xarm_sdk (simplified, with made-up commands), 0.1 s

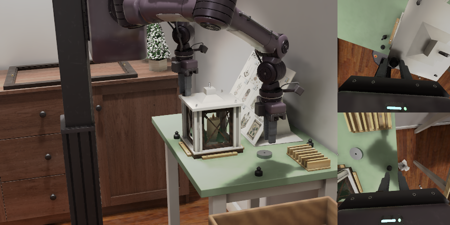R 455 -338 132, 0 1 -100, 2 -100 -1, 22. L 282 24 199, 0 0 -100, 29 -96 0, 31. Base. Camera -124 -1646 682, 19 93 -31, 98 -21 -4
right.set_servo_cartesian([454.6, -337.9, 132.3, -179.7, -0.2, 1.3])
right.set_gripper_position(167)
left.set_servo_cartesian([281.7, 24.2, 199.0, 180.0, 0.2, 17.0])
left.set_gripper_position(237)
base.move(0.0, 0.0, 0.0)

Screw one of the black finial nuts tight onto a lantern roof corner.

right.set_servo_cartesian([454.7, -337.9, 132.3, -179.7, -0.2, 1.3])
left.set_servo_cartesian([281.9, 24.3, 198.3, 180.0, 0.0, 43.8])
